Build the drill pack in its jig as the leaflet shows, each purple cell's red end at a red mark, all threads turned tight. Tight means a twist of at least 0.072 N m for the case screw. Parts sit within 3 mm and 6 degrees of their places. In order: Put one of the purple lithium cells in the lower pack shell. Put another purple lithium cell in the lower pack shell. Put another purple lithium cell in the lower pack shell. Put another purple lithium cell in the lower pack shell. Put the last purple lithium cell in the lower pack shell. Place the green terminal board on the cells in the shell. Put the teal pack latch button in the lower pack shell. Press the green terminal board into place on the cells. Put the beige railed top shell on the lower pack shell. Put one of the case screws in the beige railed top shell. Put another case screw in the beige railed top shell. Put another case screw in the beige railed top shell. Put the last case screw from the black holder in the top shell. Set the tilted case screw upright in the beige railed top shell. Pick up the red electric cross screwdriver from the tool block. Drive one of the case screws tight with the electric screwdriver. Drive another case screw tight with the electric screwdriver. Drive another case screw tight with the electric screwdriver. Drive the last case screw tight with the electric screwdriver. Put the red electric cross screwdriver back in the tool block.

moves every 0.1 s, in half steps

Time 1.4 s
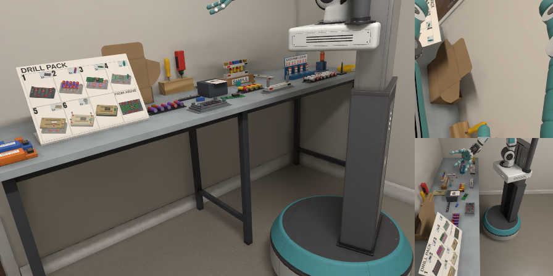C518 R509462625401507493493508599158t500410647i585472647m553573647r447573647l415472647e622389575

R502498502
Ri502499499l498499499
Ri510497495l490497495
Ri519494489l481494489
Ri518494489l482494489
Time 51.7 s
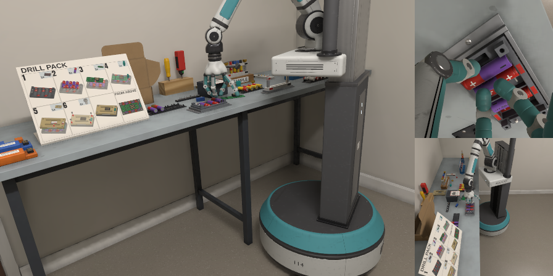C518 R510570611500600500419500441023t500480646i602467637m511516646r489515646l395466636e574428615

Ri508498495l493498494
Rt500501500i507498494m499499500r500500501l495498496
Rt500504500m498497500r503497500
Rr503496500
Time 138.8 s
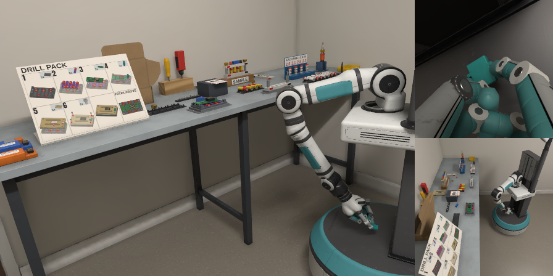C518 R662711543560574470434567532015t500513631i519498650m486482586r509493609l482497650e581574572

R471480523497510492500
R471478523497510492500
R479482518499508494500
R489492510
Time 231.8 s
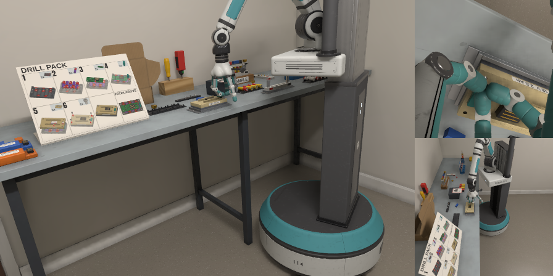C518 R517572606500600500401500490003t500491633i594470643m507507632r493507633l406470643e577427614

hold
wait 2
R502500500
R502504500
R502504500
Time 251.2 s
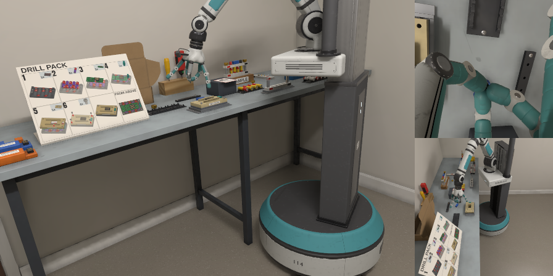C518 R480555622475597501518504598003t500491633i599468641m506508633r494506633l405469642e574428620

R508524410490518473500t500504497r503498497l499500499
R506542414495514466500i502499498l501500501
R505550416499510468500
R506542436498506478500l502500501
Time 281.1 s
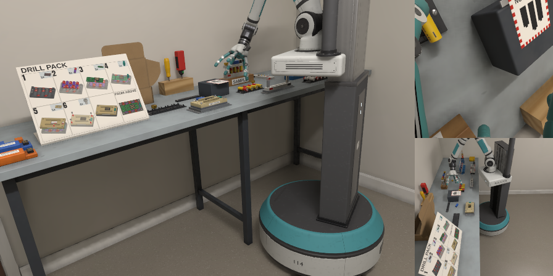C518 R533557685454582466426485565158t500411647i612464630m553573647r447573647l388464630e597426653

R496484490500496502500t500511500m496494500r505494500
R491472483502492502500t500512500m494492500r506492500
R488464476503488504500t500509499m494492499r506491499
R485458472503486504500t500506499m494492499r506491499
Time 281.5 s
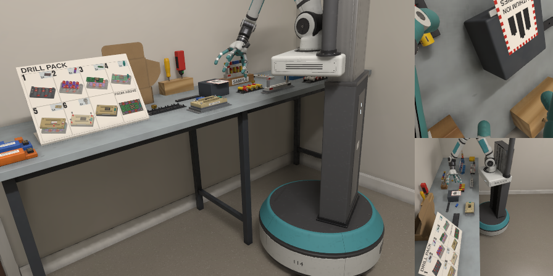C518 R531552682454581464422483561140t500424647i613464629m547564647r454564647l387463629e598424649

R485458472501486504500t500504500m494492500r506491500
R486458474501484504500t500504500m494491500r506492500
R484456474502482502500t500505500m494491500r507491500
R484456474502484502500t500507500m493491500r507491500
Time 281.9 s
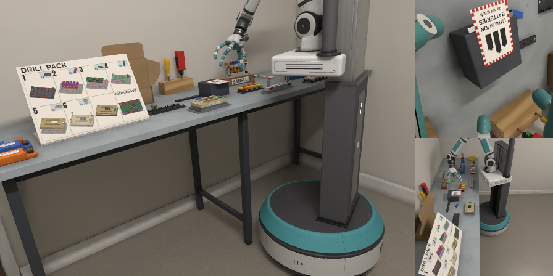C518 R528543676457581460416481551120t500429646i613464629m539554647r461554647l387463629e600422642

R486456474502484502500t500508500m493491500r507490500
R486456474502482502500t500508500m493491500r507490500
R484458474504480501500t500508500m493490500r507490500
R484458474504480501500t500508500m493490500r507490500
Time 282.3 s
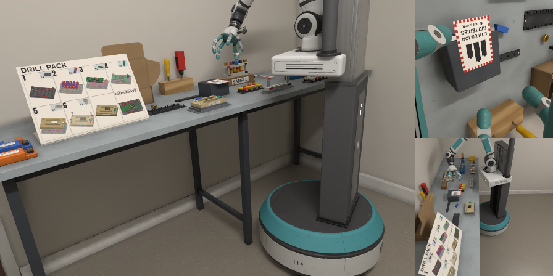C518 R524533670462582457410479538096t500439646i613464629m532544647r469543647l387463629e602420637

R483456472504482501500t500508500m493490497r507490496
R483458472504480499500t500509500m493490493r507490492
R483460470504480499500t500510500m493491490r507491489
R481466469504480499500t500510499m494491488r506492489
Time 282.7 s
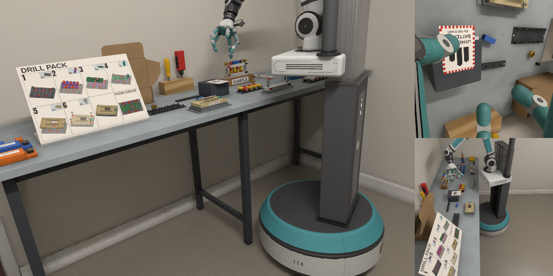C518 R520524663469584455405478523069t500449646i613464629m523531641r478530640l387463629e603419633

R478470465506478497500t500511495m494492492r506492493
R477480459508476497500t500511491m494492495r506492496
R475488457508478497500t500511489m494491499r506491499
R475492455510480496500t500510491m494491500r507491500
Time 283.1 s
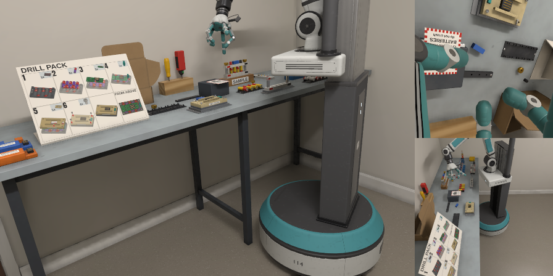C518 R515520654479587455402480506044t500463638i613464629m516522633r485521633l387463629e602419630

R473494456512480500500t500510494m494491500r504494500
R475496455517482503500t500509498m497496500r503496500
R475498455519484507500t500507499m497496499r502497499
R476498453520484509500t500506500r502498500
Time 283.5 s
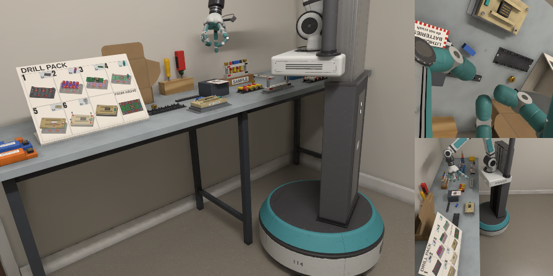C518 R509520644483592464403478489025t500475633i613464629m511515633r489515633l387463629e602418627

R477498455520484509500t500506500
R477498455518486511500t500505500r501499500
R477500455516486512500t500505500
R477504457516486512500t500501499m499499500r501499499
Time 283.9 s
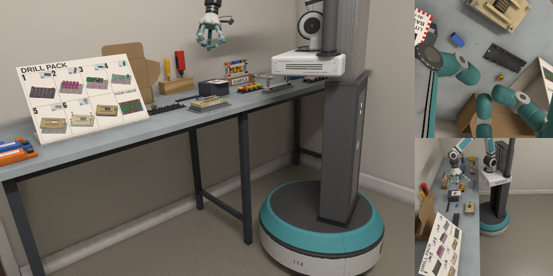C518 R503520634480595475407473474018t500481633i613464629m510513632r491513633l387463629e604418623

R477510459516486512500t500502498i498501502m498498499r502497498l504501504
R480520463516488512500t500501500i500500499m500501500r500499500l501500500
R482530466516488510500t500502499i499500500m499499499r501499499l502501501
R485536470513490508500t500503499i497501503m499499499r501499499l503501503
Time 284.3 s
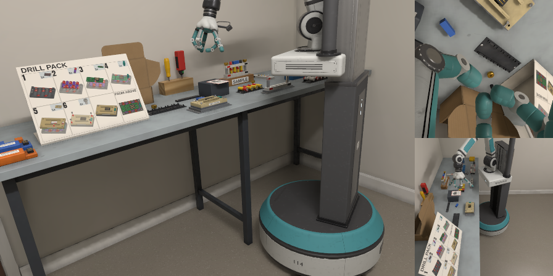C518 R498525626474595485413470461015t500483632i611464630m509512632r491512632l390464632e603418621

R486540474511490506500t500501501i502499499m501501501r499501501l498499498
R486540476509490503500m501501501l497499498
R488542478508490499500l496499496
R488542478507490495500l497499497
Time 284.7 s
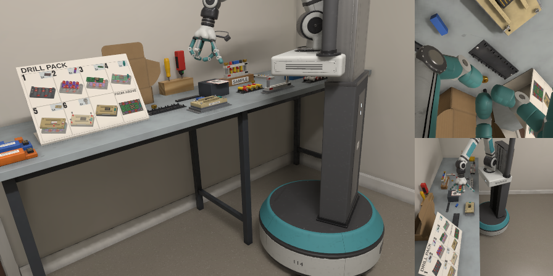C518 R494534620473596490417472453016t500484633i612464630m509513632r491512632l390464632e597419620

R488542478507490493500l497499497
R486542478505490491500
R486542478504490487500
R486540478506488485500
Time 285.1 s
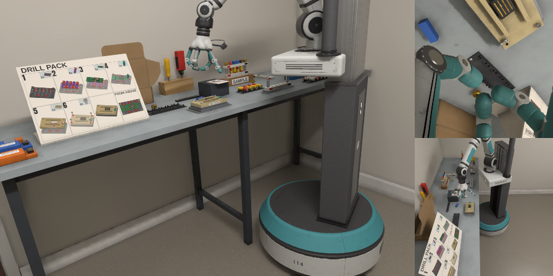C518 R491544615482598493419481445016t500484633i611464631m509513632r491512633l387463629e585423619

R486542476506488485500
R486542478504490485500
R486542478504492487500
R488542478504492489500
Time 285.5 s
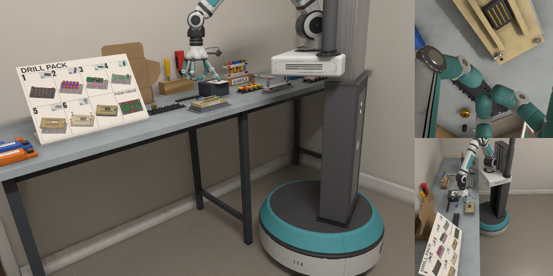C518 R488554610494600496422492438016t500484633i611464631m509513632r491512633l387463629e573429616

R488540476504490489500
R486540476505490493500
R488542478506492497500
R493530483
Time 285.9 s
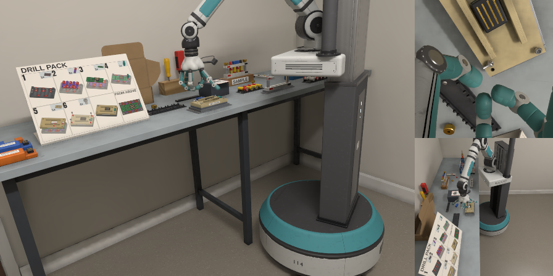C518 R485564604500600500426500432016t500484633i611464631m509513632r491512633l387463629e563436613

R499510492500498500500
hold
R502498502
hold
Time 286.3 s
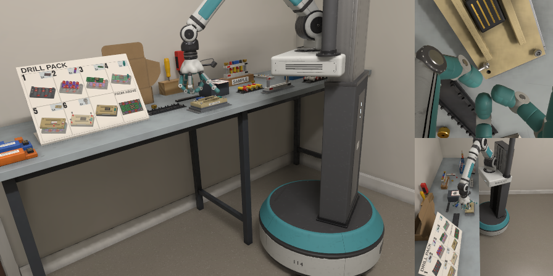C518 R484566603500600500427500432016t500484633i611464631m509513632r491512633l387463629e562437612

R502510502500498500500
R500526502500492500500
R500532502500492500500
R502528502500494500500
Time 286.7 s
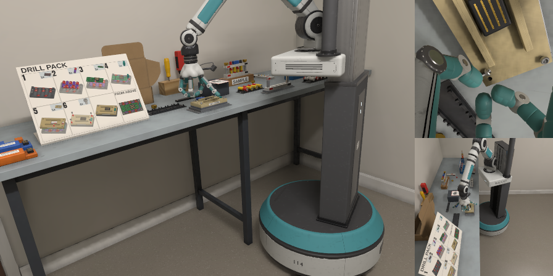C518 R484571604500600500430500429016t500484633i611464631m509513632r491513633l387463629e559439612

R502518502500496502500
R502510502
R504508501
R504508501
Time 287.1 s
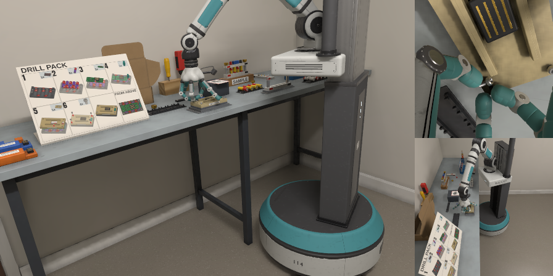C518 R484574604500600500431500428016t500484633i611464631m509513632r491513633l387463629e557441612

R502504500
hold
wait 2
R502498502
R502500502
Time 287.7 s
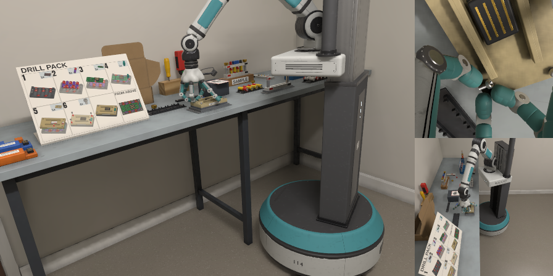C518 R484575604500600500431500428016t500484633i611464631m509513632r491513633l387463629e557441612

hold
hold
Rt500502500m499499500r501499500
Rt500505500m497496500r503496500
Rt500505500
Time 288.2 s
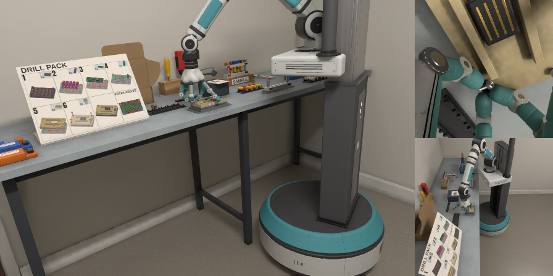C518 R484575604500600500431500428011t500487633i611464631m508511633r492511633l387463629e557441612

Rt500505500m497496500r503496500
Rt500505500m497496500r503496500
Rt500505500m497496500r503496500
Rt500499500m500500499r504496501
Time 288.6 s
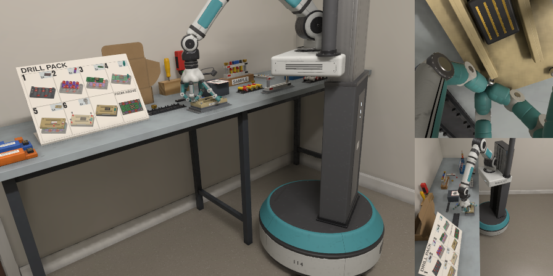C518 R484575604500600500431500428002t500492633i611464631m506507633r494507633l387463629e557441612

Rt500501499m499499499r503498500
Rt500503498i500500499m497498498r503498498l502501502
Rt500505497i497501503m496496497r503499496l506502505
Ri495502505r503499497
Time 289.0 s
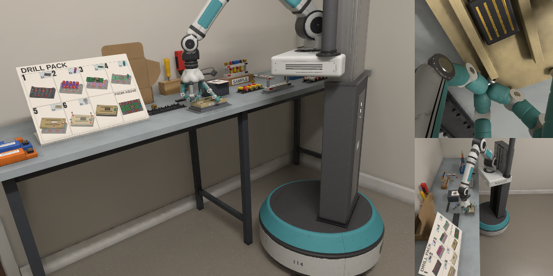C518 R484575604500600500431500428000t500493632i609465633m507507633r494505633l390464632e557441612

Ri495502504l506502505
Ri495502504l506502505
Rl506502505
R502494500l506502504
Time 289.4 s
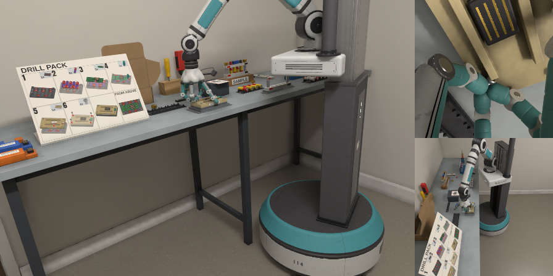C518 R484575604500600500431500428000t500493632i601467639m507507633r494505632l397467637e557441612

R502490500i501499499l506502504
R502488500l506502504
R502488500l507502504
hold
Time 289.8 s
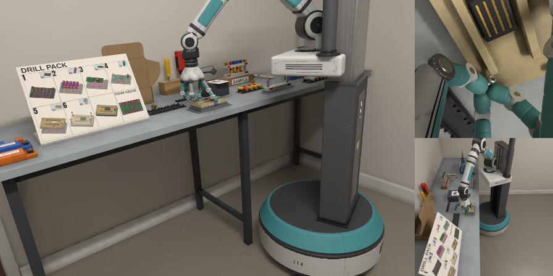C518 R484573604500600500431500428000t500493632i600467640m507507632r494505632l404469642e558440612

R504496501
hold
hold
R502490500
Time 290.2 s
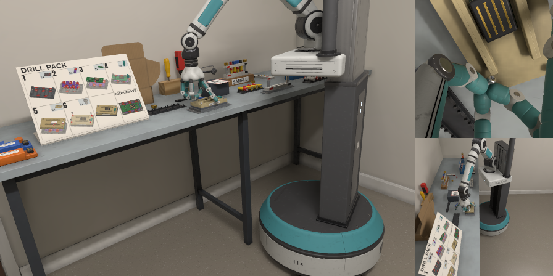C518 R484573604500600500431500428000t500493632i600467640m507507633r494505632l406469643e558440612

R502484500
R497482496500504500500
R492484489500510500500
R482488479500522500500
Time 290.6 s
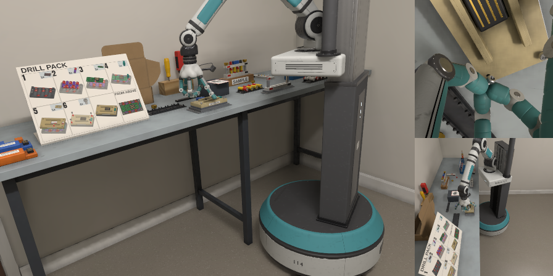C518 R482570602500600500427500432000t500493632i600467640m507507633r494505632l406469643e559440612

R477494469500532500500
R472498466500534500500
R470500466498534500500
R470498466498536500500
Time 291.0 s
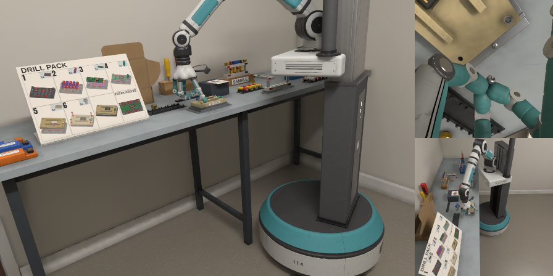C518 R476570594500600500411500454000t500493632i600467640m507507633r494505632l406469643e555443608

R472498466500536502500
R472498466500534502500
R472496466500534500500
R473498468500536500500
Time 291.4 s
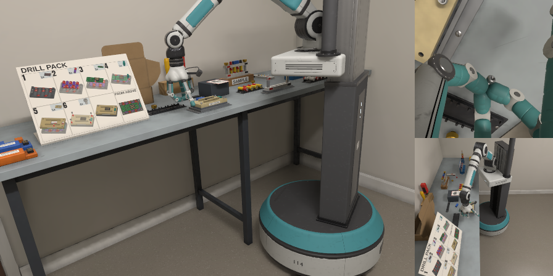C518 R469570587500600500402500480000t500493632i600467640m507507633r494505632l406469643e552448605

R470498466498534502500
R475502470498530500500
R480510477500528500500
R490518485500516502500
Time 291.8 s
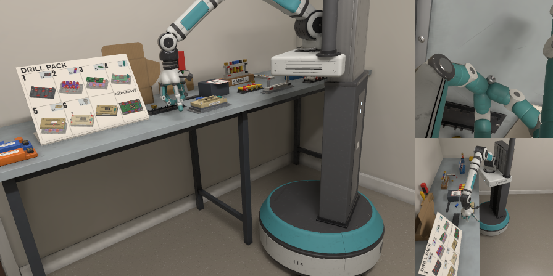C518 R464572580500600500400500502000t500493632i600467640m507507633r494505632l406469643e548454601

R497526494
R502528500
R502528500
R502524500
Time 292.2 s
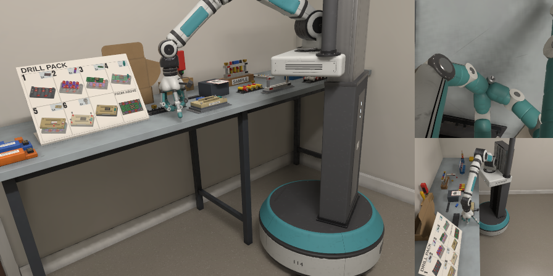C518 R463578580500600500400500502000t500493632i600467640m507507633r494505632l406469643e546457601

R504520499500500500500
R504514501
R502508502
R502506502
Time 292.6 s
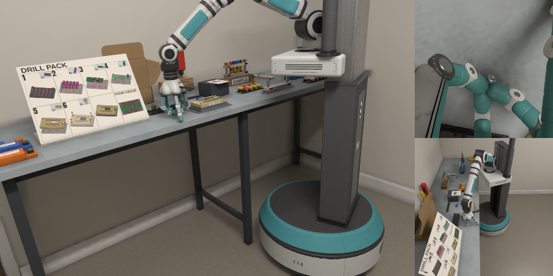C518 R463582580500600500400500502000t500493632i600467640m507507633r494505632l406469643e545459600

R502506500
R502508500
R504508501
R504508501i502500499
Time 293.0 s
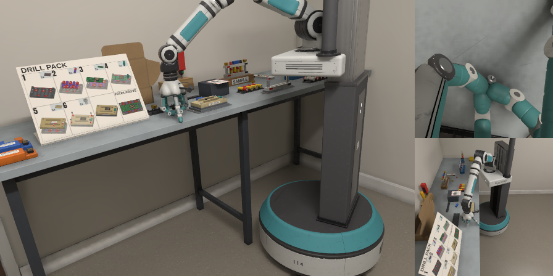C518 R463582580500600501400500502000t500493632i600467640m507507633r494505632l405469642e544460600

hold
R504506501498500500500
R504506501
Rt500502498m497498498r502499498
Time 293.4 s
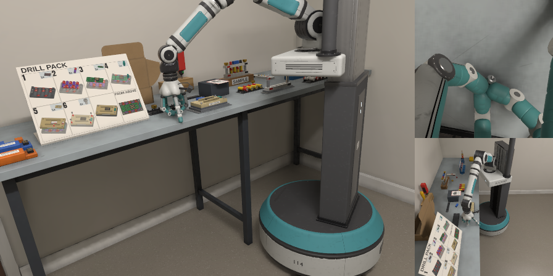C518 R463582580501600501400501502000t500493632i602466638m507507633r494505632l405469642e544461600

R504506501t500501499m499499499r501500499l501500500
Rt500499500m500501500r500501500l501500500
Rr500501500l500500501
R504506501t500499500m501501500r500501500l500500501
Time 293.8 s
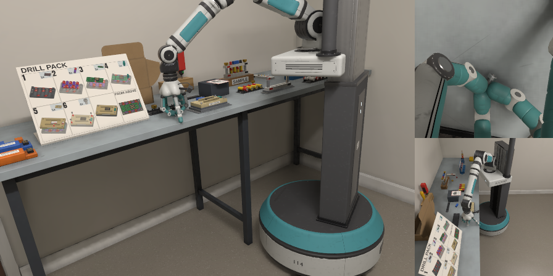C518 R463583580501600501400501502002t500492632i602466638m507508633r493506633l404468641e544461600

Rt500498500m501501500r499501500
Rt500497500m502503500r498503500
Rt500494500i502499498m502504500r497505500l497499498
Ri505498496m501503500r498505500l491497493
